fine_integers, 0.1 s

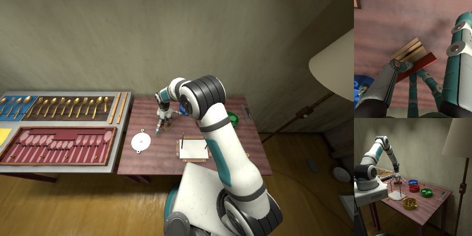R 452 445 42, 0 0 -100, 48 88 0, 13, tips 0 -15 147, 111 -36 130, 9 12 146, -8 12 146, -113 -37 129. Base. Camera 8 212 847, 51 17 -84, 32 -95 0
45191,44505,4200,-7696,-30420,26,1338,0,-1453,14691,11141,-3641,13049,908,1205,14644,-838,1178,14634,-11292,-3688,12895,0,0,0

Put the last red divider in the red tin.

45271,44590,4176,-7696,-30421,27,385,0,-856,14691,11323,-3709,12862,607,804,14642,-638,778,14634,-11281,-3694,12904,0,-2,0
